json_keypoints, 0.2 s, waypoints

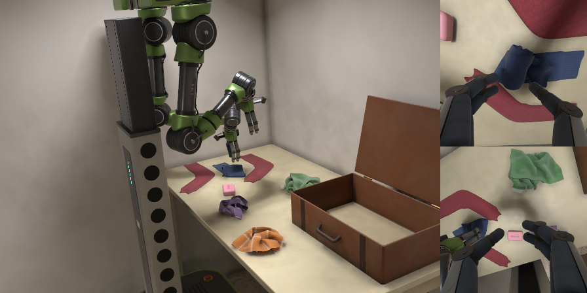R 348 -98 291, 17 1 -98, -30 -95 -6, 30, tips 0 -24 145, 12 23 146, -12 23 146. L 352 133 98, 3 0 -100, 13 99 1, 50, tips 0 35 146, 12 -33 147, -12 -33 147. Base. Camera -497 -1692 815, 38 87 -31, 90 -42 -9
{"right": {"points": [326.7, -98.5, 409.2, 355.0, -73.8, 292.5, 340.2, -121.5, 289.5], "thumb": [0.0, -24.3, 145.4], "index": [11.5, 22.6, 146.4], "middle": [-11.5, 23.0, 146.1]}, "left": {"points": [348.4, 132.1, 218.1, 356.7, 167.5, 98.4, 347.3, 97.7, 97.9], "thumb": [0.0, 34.6, 145.5], "index": [11.5, -33.1, 146.8], "middle": [-11.5, -32.8, 146.7]}, "base": [0.0, 0.0, 0.000]}

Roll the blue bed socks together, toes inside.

{"right": {"points": [326.6, -98.3, 409.3, 354.9, -73.6, 292.6, 340.1, -121.4, 289.6], "thumb": [0.0, -24.7, 145.6], "middle": [-11.5, 23.1, 146.1]}, "left": {"points": [347.5, 130.0, 223.3, 356.3, 165.4, 103.5, 346.8, 94.9, 103.2], "thumb": [0.0, 35.0, 145.2], "index": [11.5, -33.7, 146.5], "middle": [-11.5, -33.5, 146.4]}, "base": [0.0, 0.1, 0.000]}
